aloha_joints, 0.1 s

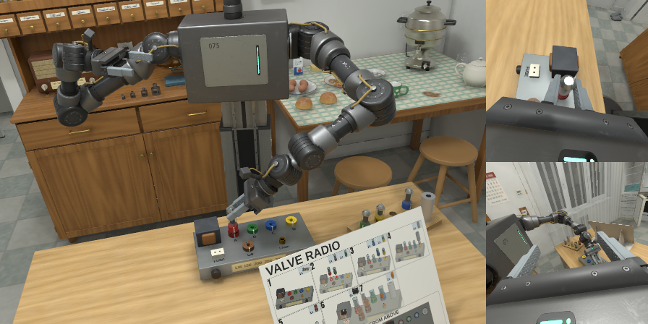R joints 21 58 35 141 -55 40 -72, 335 -255 523, 22 97 -7, 97 -22 -2, 110. L joints 79 26 -107 95 -21 5 -110, 529 -9 132, 6 -76 -64, -100 -8 0, 25. Torso joints 800. Base. Camera 1503 129 912, -85 -8 -53, -5 100 -7
[1.374, 0.461, -1.876, 1.660, -0.369, 0.091, -1.928, 0.23, 0.367, 1.010, 0.613, 2.462, -0.956, 0.696, -1.249, 1.00, 0.800, 0.000, 0.000, 0.000]

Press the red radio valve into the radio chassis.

[1.355, 0.451, -1.882, 1.634, -0.359, 0.097, -1.944, 0.13, 0.369, 1.011, 0.605, 2.455, -0.958, 0.695, -1.257, 1.00, 0.800, 0.000, 0.000, 0.000]
